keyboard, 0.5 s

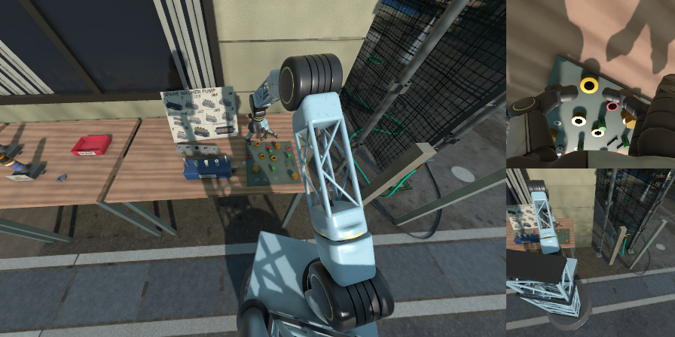R 28 770 748, 0 100 -1, 88 0 47, 39, tips 0 -33 158, 30 122 159, 0 30 160, -30 125 157. Base. Camera 1626, 0 82 57, 100 0 0

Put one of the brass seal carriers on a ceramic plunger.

> f13 x12 thumb 0 6 0 middle 0 -5 0
